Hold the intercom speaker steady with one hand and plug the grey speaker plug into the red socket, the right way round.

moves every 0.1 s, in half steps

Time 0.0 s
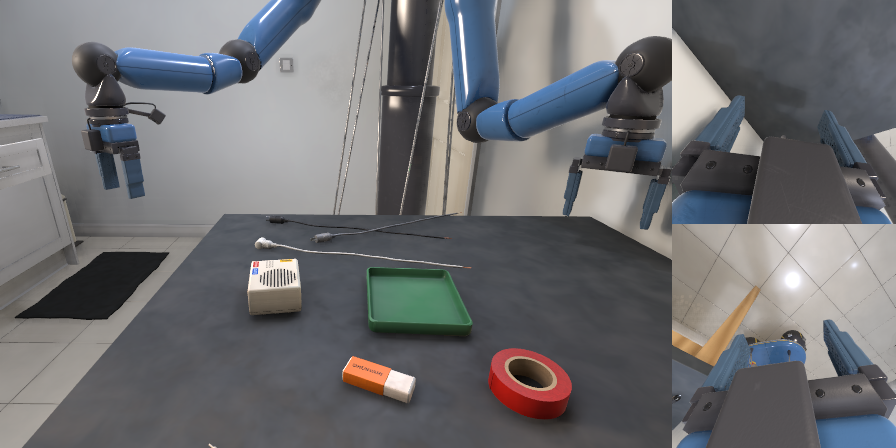C521 R393552428500600500420500560094e441488492 L610552393500600500420500560094e579519462

hold
L491498496500498500500
L476496488497496499500
L453492472495492498500
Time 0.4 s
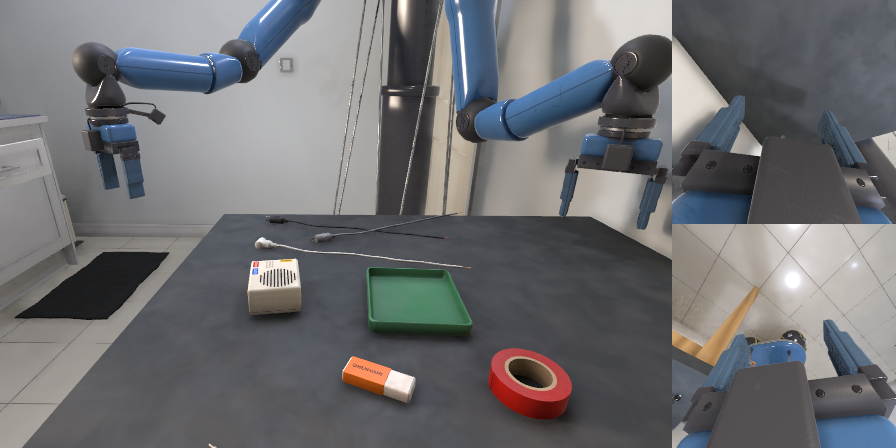C521 R393552428500600500420500560094e441488492 L606551390501600498419502558094e578519462

L428486460496488500500
L414484454496484500500
L410484449496484502500
L410484449499484503500
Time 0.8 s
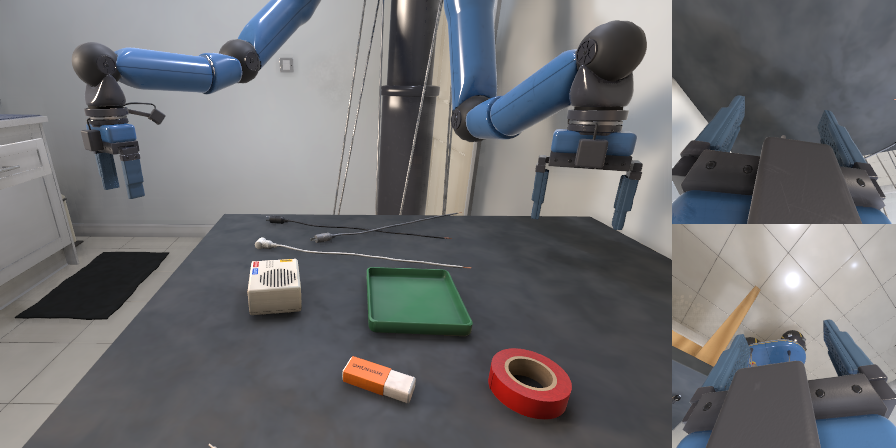C521 R393552428500600500420500560094e441488492 L587548380501600496413503548094e575518457

L409484452499484503500
L407486453496484502500
L404486456499484503500
L402488462502482504500
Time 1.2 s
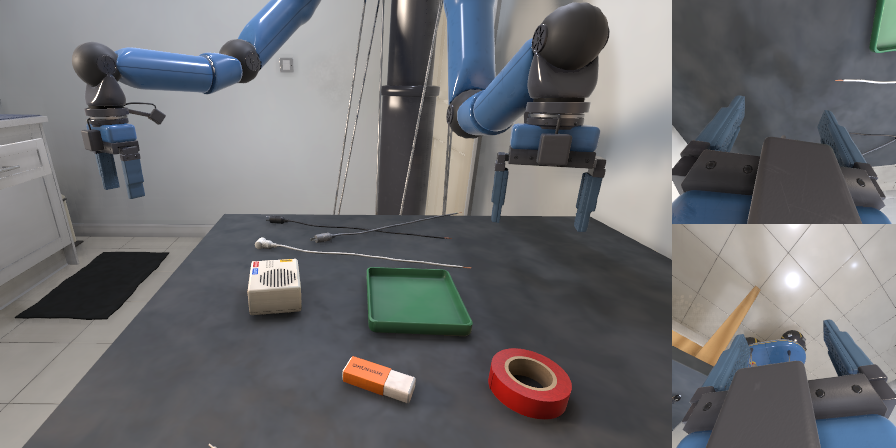C521 R393552428500600500420500560094e441488492 L566545369501600496407502537094e569514448

L402488466502482504500
L403490468501482502500
L403492472504482500497
L402492478505482502500
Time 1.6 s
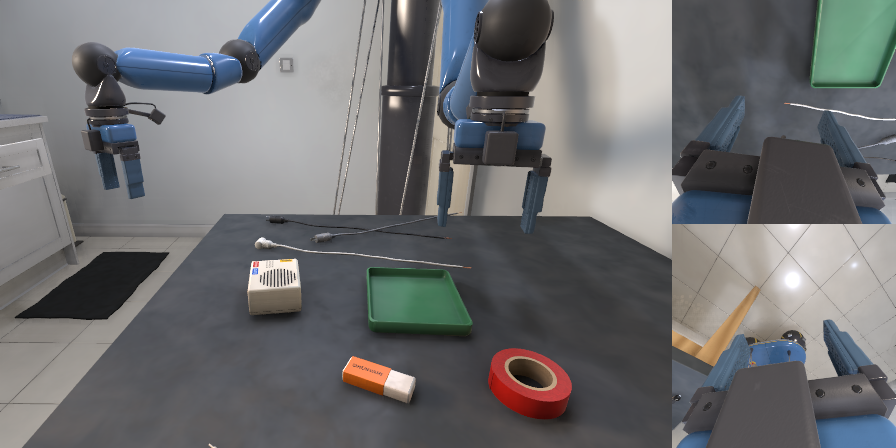C521 R393552428500600500420500560094e441488492 L545543362501600499403501523094e561509439

L402494480503482501496
L402496482503482501500
L399496486501482502500
L398496489498482501500
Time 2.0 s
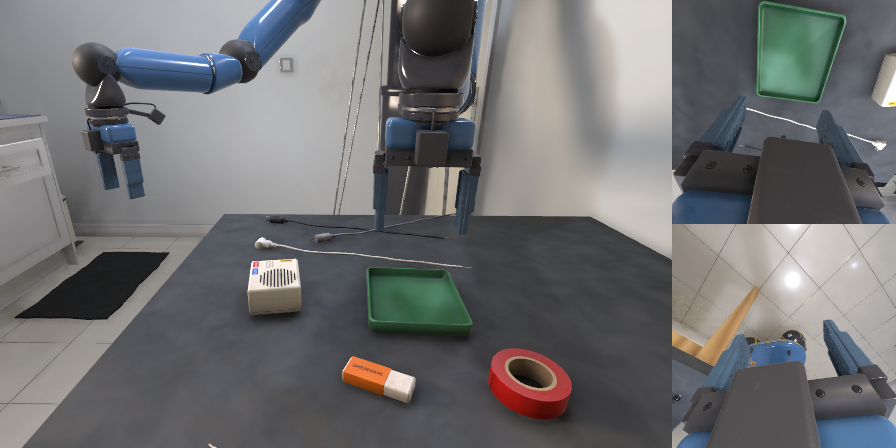C521 R393552428500600500420500560094e441488492 L522543358500600500400500509090e551503431

L397496491498482501500
L397496491501482502500
L396496489501480502496
L398496489498480501500
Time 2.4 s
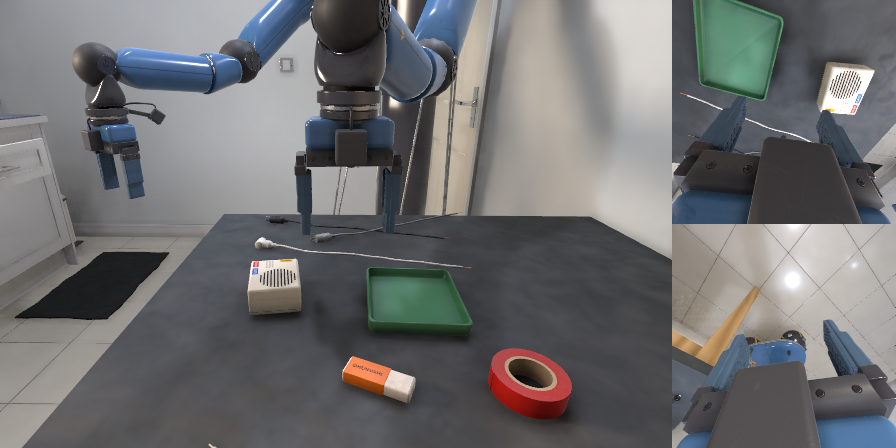C521 R393552428500600500420500560094e441488492 L499542355500600501400500494090e539494426

L399498490498482501500
L416498493498484501500
L441496494499488503500
L469496496
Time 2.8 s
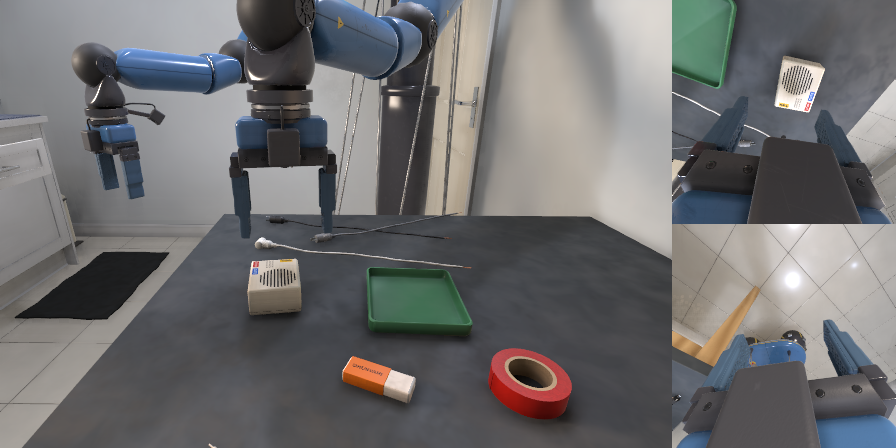C521 R392552428500600500420500560094e441488492 L483542354500600500401500483086e528481421

L488498499
L500500500500500500500
hold
hold
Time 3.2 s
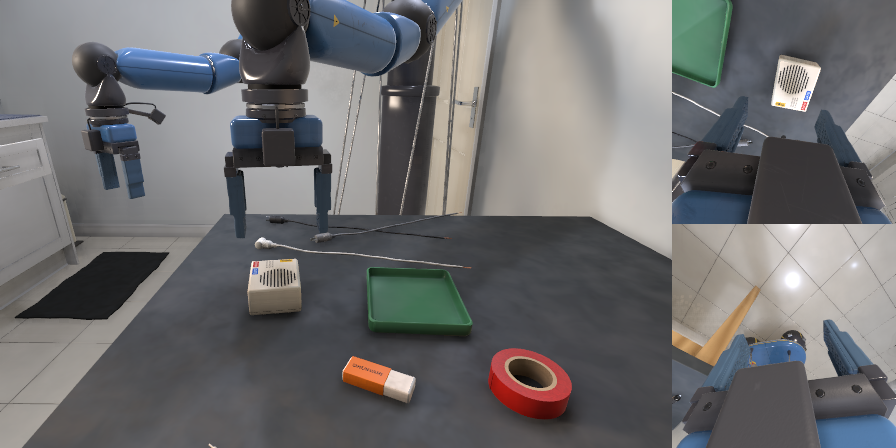C521 R393552428500600500420500560094e441488492 L483542354500600500401500483086e527479420

R500504500 L500504500
R500516500e500518500 L500518500e500520500
R501528502e500534500 L500528500e501536502
R501532502e501538502 L500530500e501538502
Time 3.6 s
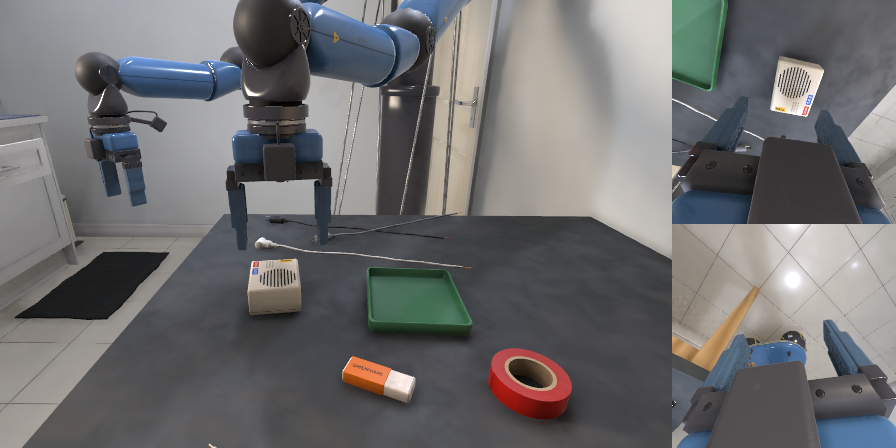C521 R393556429500600500420500560094e441492492 L483546354500600500401500483086e527483420

R499520498e500522500 L499520498e500522500
Re500508500 Le500508500
L501498502
hold
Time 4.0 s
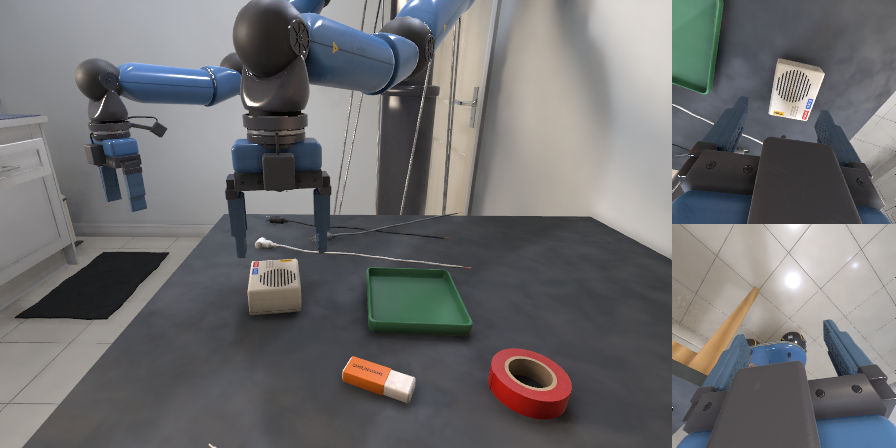C521 R393558428500600500420500560094e441495492 L482548353500600500401500483086e527486420

R501500502
hold
L497504499
L492510502500502500500
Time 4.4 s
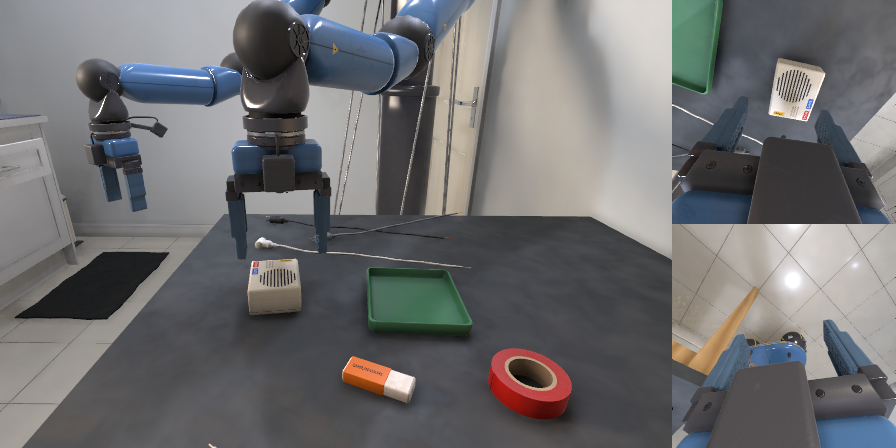C521 R393558428500600500420500560094e441495492 L482549354500600500401500483086e527486420

L488518504500502500497
L488528504498502501500
L490534503498502501500
L494534501500502500495
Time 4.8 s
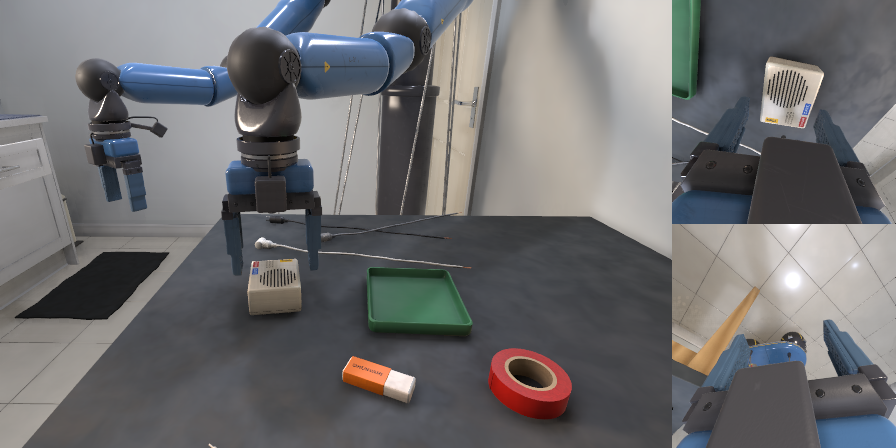C521 R393558428500600500420500560094e441495492 L480555354500600500401500485078e525484419

L497528499500500500493
L500520500
L501510502
hold
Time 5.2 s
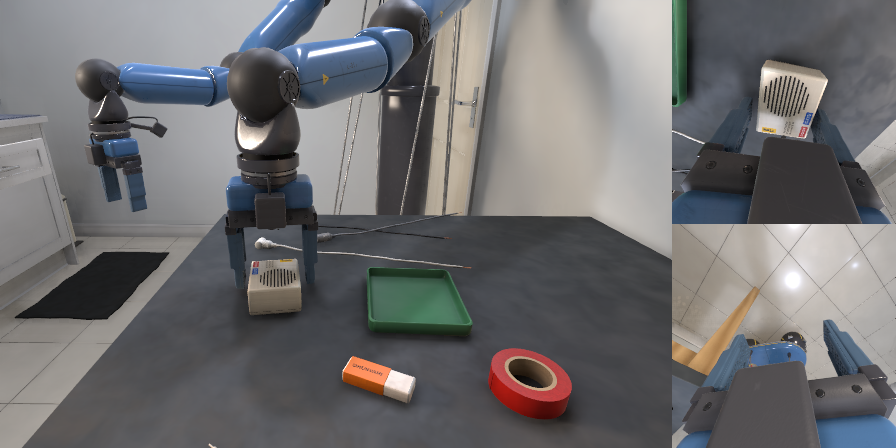C521 R393558428500600500420500560094e441495492 L480559354500600500401500485076e524480418

hold
L500500500
L500500500500500500460
L500500500500500500460
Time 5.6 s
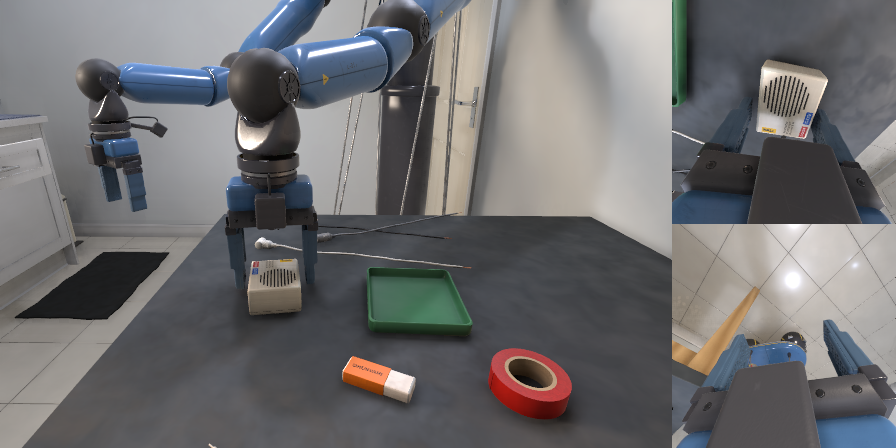C521 R393558428500600500420500560094e441495492 L480559354500600500401500485076e524480418

L500500500500500500460
hold
L500498500500500500460
L503498501500500500490
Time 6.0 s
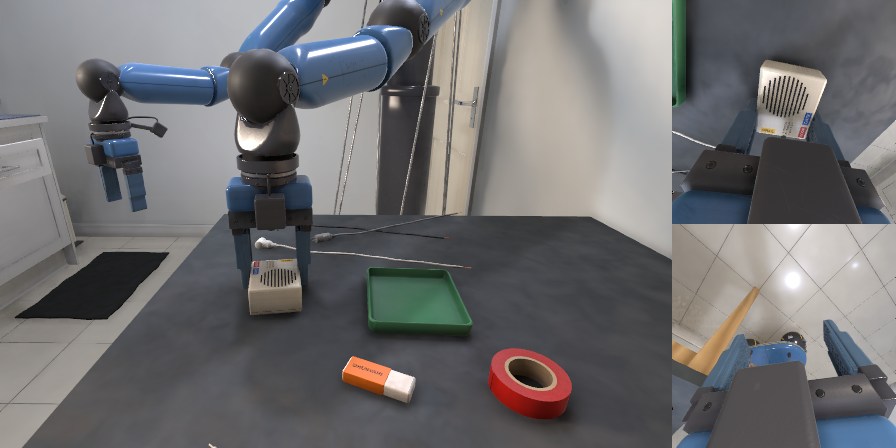C521 R393558428500600500420500560094e441495492 L480559354500600500401500485060e523480418

L503498501500500500490
L500498500500500500490
hold
hold
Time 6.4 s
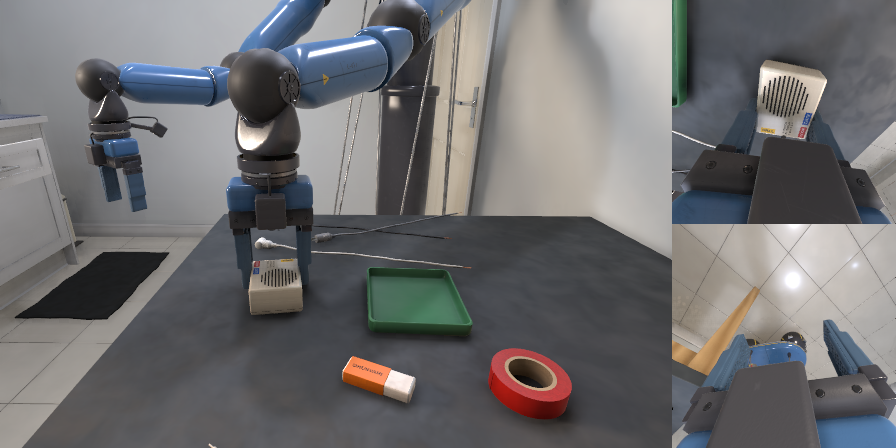C521 R393558428500600500420500560094e441495492 L480559354500600500401500485060e524480418

hold
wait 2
L501494502500506500500
L504490504500514500500
L513488512500524500500
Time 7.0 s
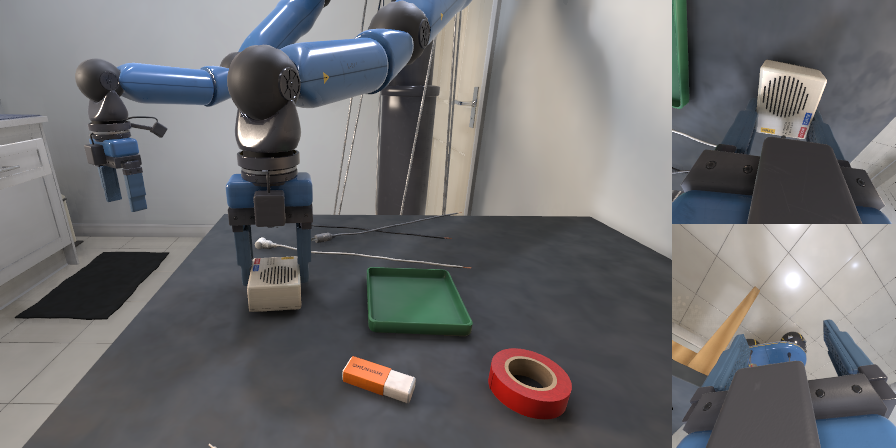C521 R393558428500600500420500560094e441495492 L480558354500600500400500490060e524482419

L520490517500534500500
L521494519500538500500
L517496516500540500500
L510498511500552500500
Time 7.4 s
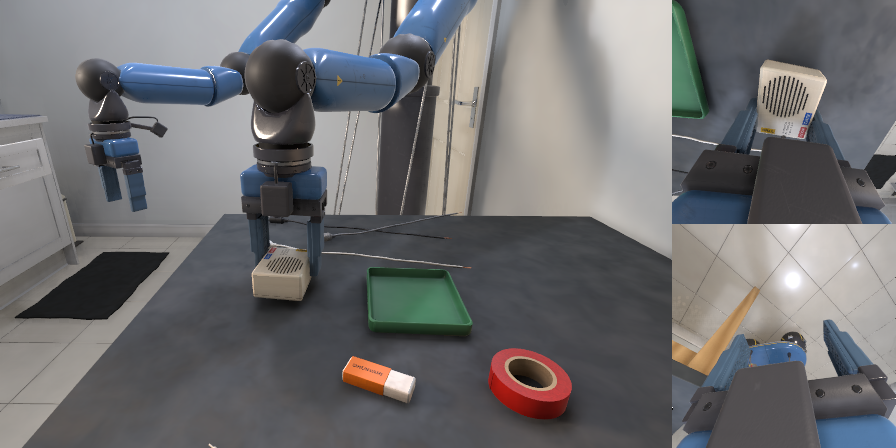C521 R393558428500600500420500560094e441495492 L484557358500600500402500518060e529493424

L504498503500566500500
L500498500500582500500
L500498500500594500500
L500498500500600500500
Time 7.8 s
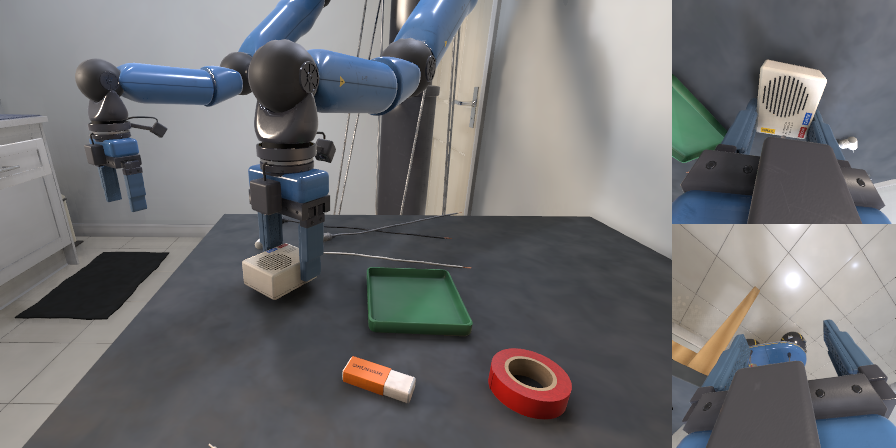C521 R393558428500600500420500560094e441495492 L484557359500600500423500564060e529494425

L500498500500604500500
L500498500498606501500
L500498500498604501500
L500498500500600500500
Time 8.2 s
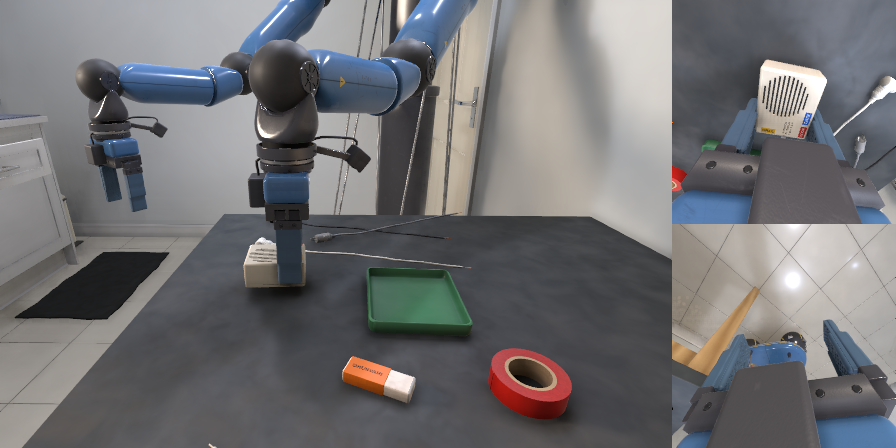C521 R393558428500600500420500560094e441495492 L484557358500600500502500600060e529494425

L500498500500594500500
L500498500500584500500
L502500504500572500500
L509500509500556500500
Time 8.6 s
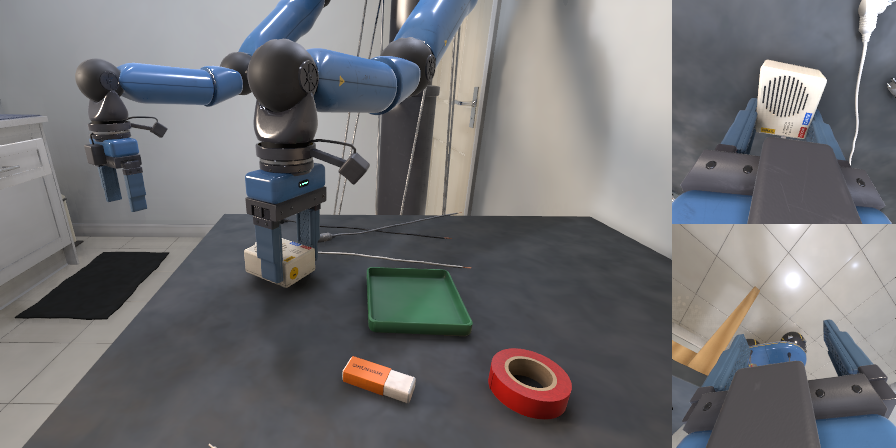C521 R393558428500600500420500560094e441495492 L484557359500600500562500579060e529494425

L516502514500544500500
L517504516500536500500
L513508513500532500500
L509510509500524500500
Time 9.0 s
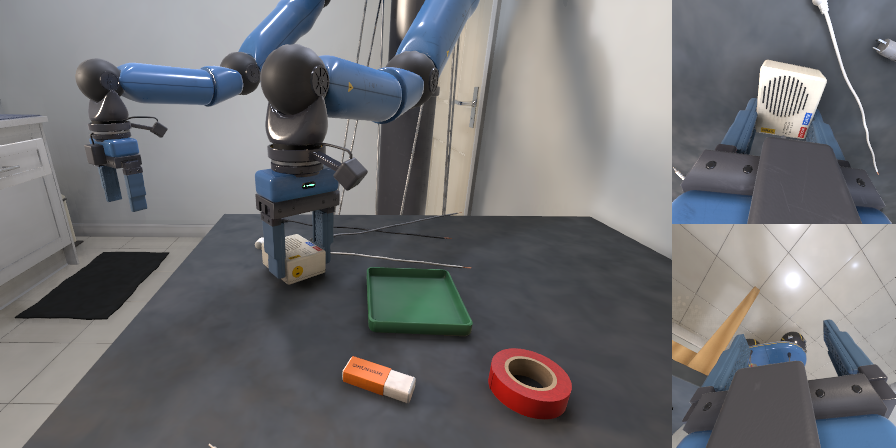C521 R393558428500600500420500560094e441495492 L487558362500600500582500557060e532499428

L504508504500516500514
hold
hold
hold
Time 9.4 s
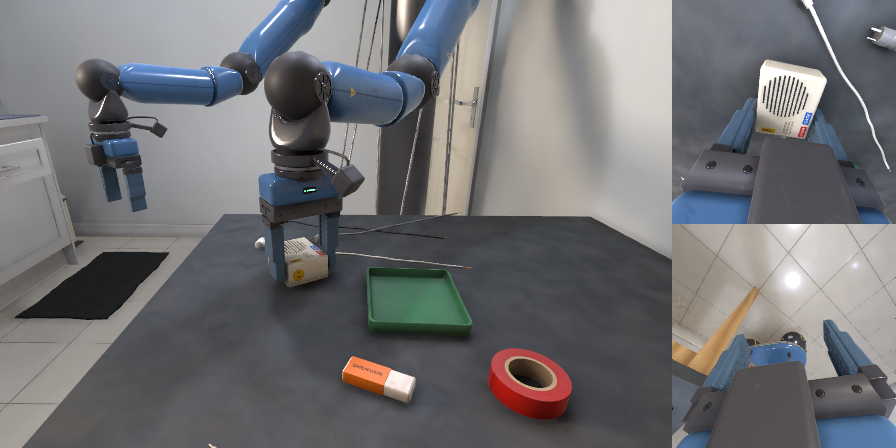C521 R393558428500600500420500560094e441495492 L488559362500600500586500551073e532500429

hold
hold
L500498500
L500482500
L500464500
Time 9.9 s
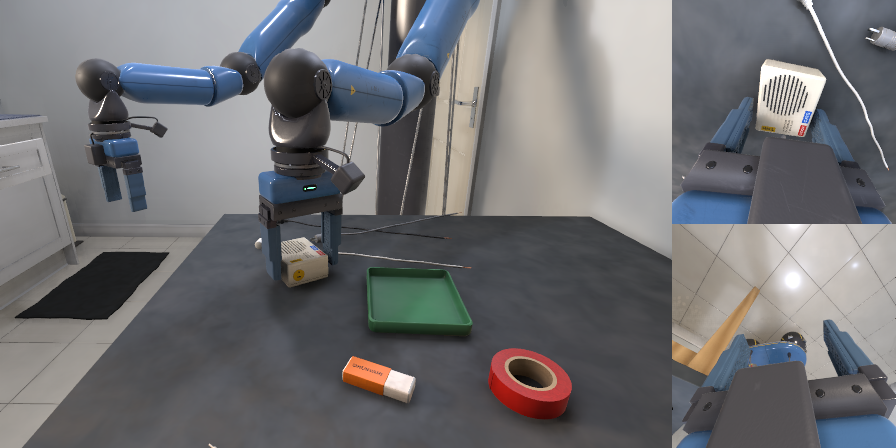C521 R393558428500600500420500560094e441495492 L488558362500600500586500551074e532499429

L501454502500494500500
R503498501 L503452501500484500500
R514492493497494499500 L501470502500456500500
R529486481494488501500 L500490500500428500500
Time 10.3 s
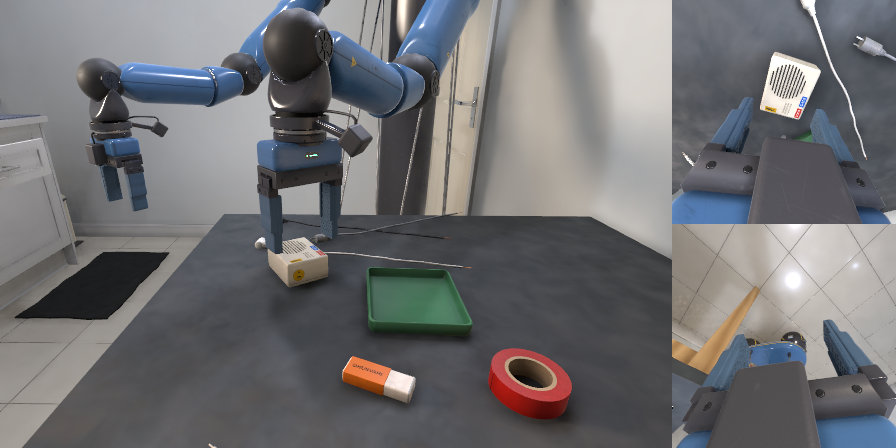C521 R394557428500600499419501559094e441495492 L488549362500600500576500565074e532499428

R549476464487480502500 L500500500500414500500
R570468452485472501500 L501500502500414500497
R582468445483468502500 L504500512500432500500
R583474443480468501500 L506498526501452502492
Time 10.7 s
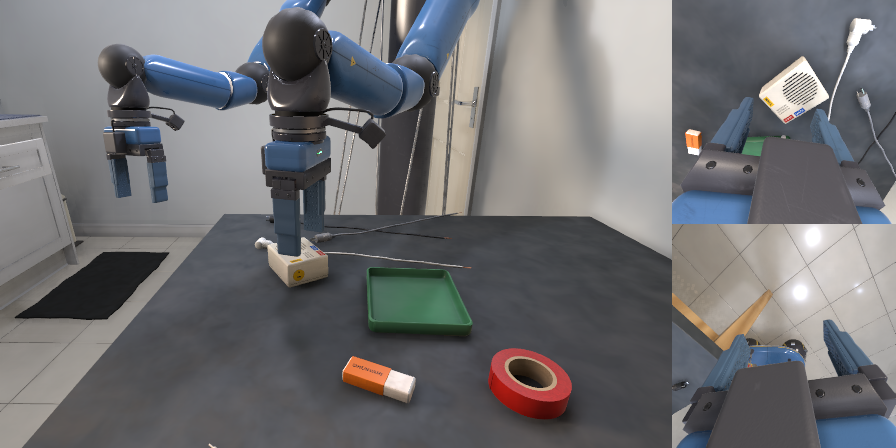C521 R408552418500599488409505542094e449501493 L488549363500600500526500597071e532500429

R580480446482470500500 L508498543501462502500
R575486449485470501500 L508500556498464501494
R573488450483470502500 L508502565498464501500
R574490452482472500500 L510504569501464502495
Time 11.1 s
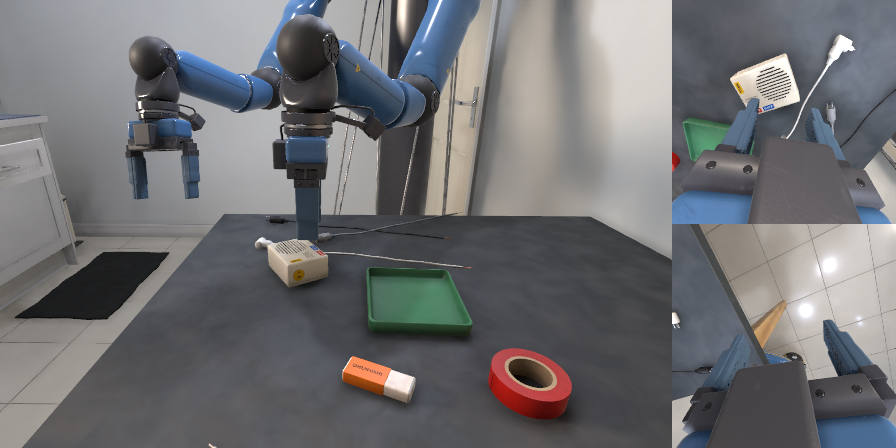C521 R425548407504597476402508518094e457504492 L490549375499600498497502600060e536509438

R578492450482470500500 L512506568501464502500
R579492447482470500500 L510510564500464500496
R579492447482470500500 L509512554502464499500
R574492452483470502500 L506512544503466501500
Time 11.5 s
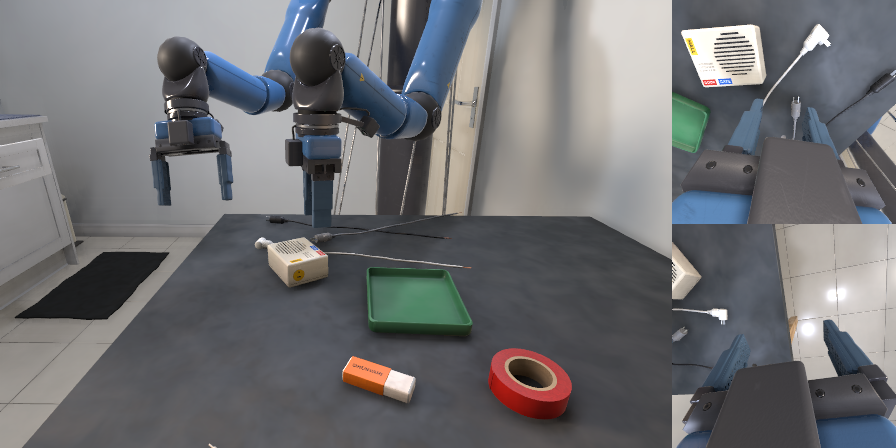C521 R443546396510593465401509494094e463504491 L492551388499600498470501595051e541516449

R555492463487478502500 L505510531501472502500
R537494475491486500500 L503506519500482500500
R519498488 L502502508500492500500
R505500497
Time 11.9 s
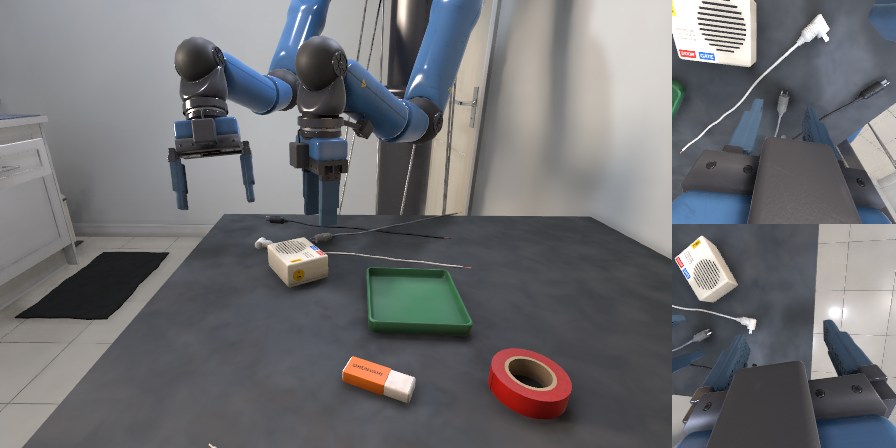C521 R452545390514591460402507482094e466504489 L492552393498600498456501590051e543518452

hold
L497498499500500500500
hold
L500500500500500500461
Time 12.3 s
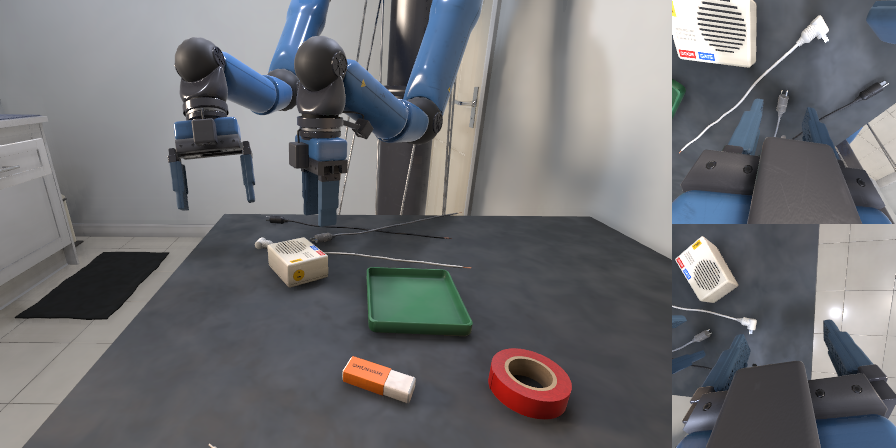C521 R452545390514590460402508482094e466504489 L492552393498600498455501589051e542518452

L506506499
L512510496502500499500
L517518494503502496500
L521524492
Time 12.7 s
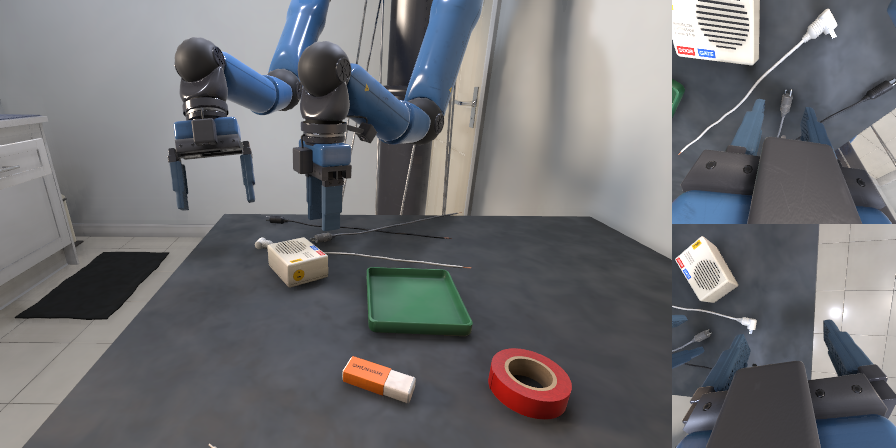C521 R452545390514590460402508482094e466504489 L494555392499600499456500590040e543519452

L517524494
L510520497502500499500
L504514500
L501508502
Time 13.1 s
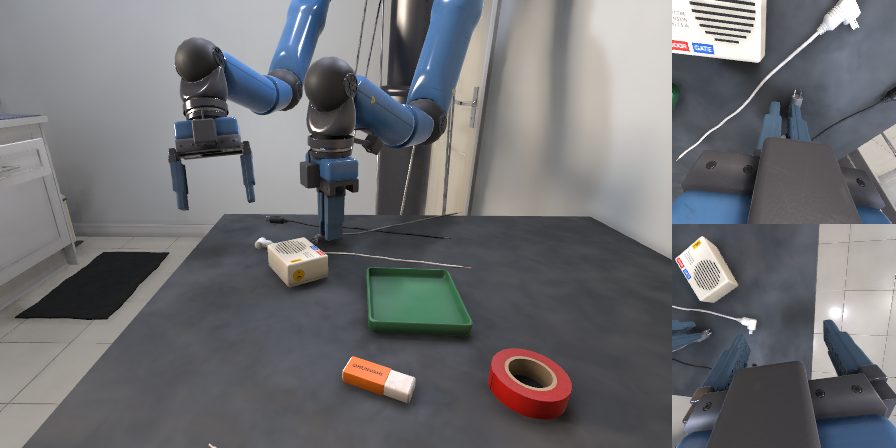C521 R452545390514591460402508482094e466504489 L497559391500600500456500590012e545519452

L498506505
L496506509
L495506512
L494506514
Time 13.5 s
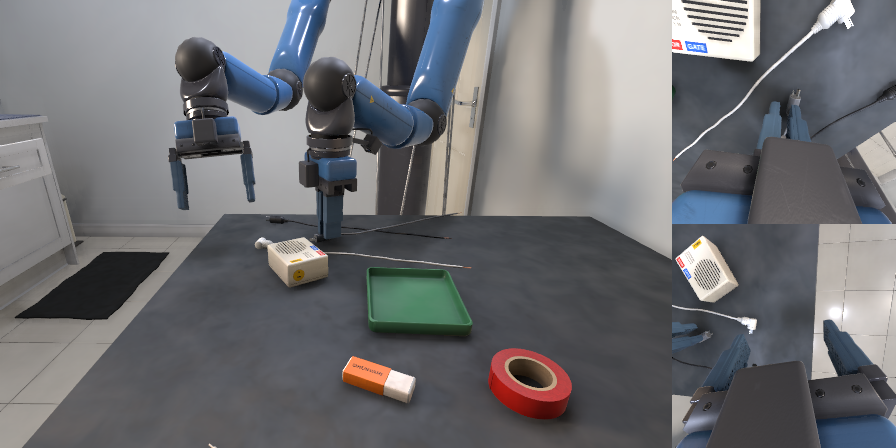C521 R452545390514590460402508482094e466504489 L496559393500600500456500590012e545519453

L493506517
L493508517
L496508513
L496510509
